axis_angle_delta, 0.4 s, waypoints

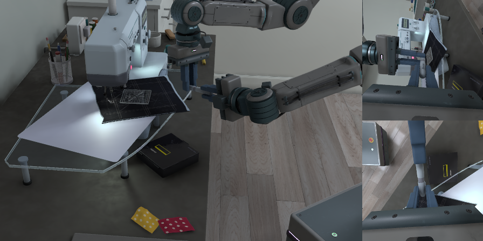R 723 -241 199, 2 13 -99, 99 12 3, 15. L 714 -167 211, 12 -96 -23, -7 23 -97, 13. Camera 1369 790 821, -44 -73 -52, -86 51 2

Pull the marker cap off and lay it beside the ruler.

right position: 0.6 -4.7 -1.4; rotation: -0.93 0.38 -0.03 1.1; gripper: 0.0
left position: 0.0 0.0 0.0; rotation: -0.90 -0.40 -0.19 0.2; gripper: 0.0
